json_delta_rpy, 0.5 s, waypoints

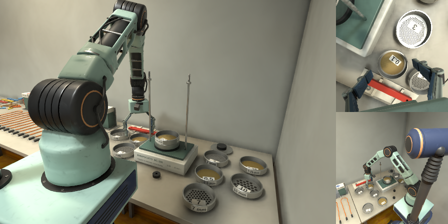R 562 139 55, -1 0 -100, -63 78 0, 126. Base. Camera -240 -299 465, 90 31 -31, 33 -94 2

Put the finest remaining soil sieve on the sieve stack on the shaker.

{"arm": {"position": {"x": -1.0, "y": 2.0, "z": -6.5}, "rotation": {"roll": 0.2, "pitch": 0.0, "yaw": 0.1}}}
